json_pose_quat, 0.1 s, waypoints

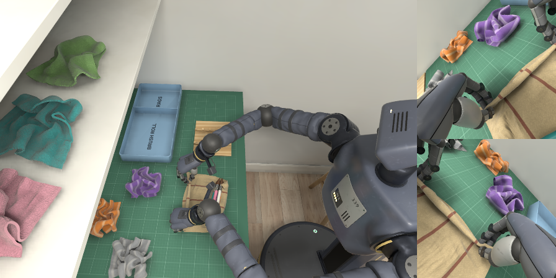R 581 -284 795, -4 0 -100, 100 4 -4, 0, tips 15 40 124, 24 54 126, 6 54 125, -10 40 64, -22 39 58. L 613 -95 795, -3 1 -100, -93 37 3, 0, tips 15 -41 123, 24 -56 124, 6 -56 125, -10 -41 61, -21 -40 55. Base. Camera 581 355 1840, -8 -62 -78, -99 12 0
{"right": {"position": [0.581, -0.284, 0.795], "rotation": [0.014, -0.692, -0.721, 0.012], "gripper": 0.000, "thumb": [0.015, 0.040, 0.124], "index": [0.024, 0.054, 0.126], "middle": [0.006, 0.054, 0.125], "ring": [-0.010, 0.040, 0.064], "little": [-0.022, 0.039, 0.058]}, "left": {"position": [0.613, -0.095, 0.795], "rotation": [0.011, 0.562, -0.827, -0.012], "gripper": 0.000, "thumb": [0.015, -0.041, 0.123], "index": [0.024, -0.056, 0.124], "middle": [0.006, -0.056, 0.125], "ring": [-0.010, -0.041, 0.061], "little": [-0.021, -0.040, 0.055]}, "base": [0.000, 0.000, 0.000]}

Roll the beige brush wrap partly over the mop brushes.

{"right": {"position": [0.576, -0.283, 0.800], "rotation": [0.016, -0.692, -0.722, 0.016], "thumb": [0.015, 0.041, 0.124], "index": [0.024, 0.053, 0.125], "little": [-0.021, 0.039, 0.059]}, "left": {"position": [0.608, -0.094, 0.805], "rotation": [0.011, 0.562, -0.827, -0.017], "index": [0.024, -0.056, 0.125], "middle": [0.007, -0.057, 0.125]}}
